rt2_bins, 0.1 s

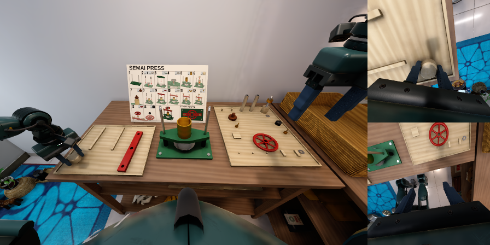R 327 -272 304, 0 -1 -100, 0 -100 1, 70. L 375 455 23, 0 1 -100, -88 48 0, 39. Base. Head 2 42. Camera 113 2 465, 74 2 -67, 3 -100 0

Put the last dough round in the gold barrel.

0 128 128 128 128 128 128 93 128 127 135 128 128 128 175 128 128 128 128 128
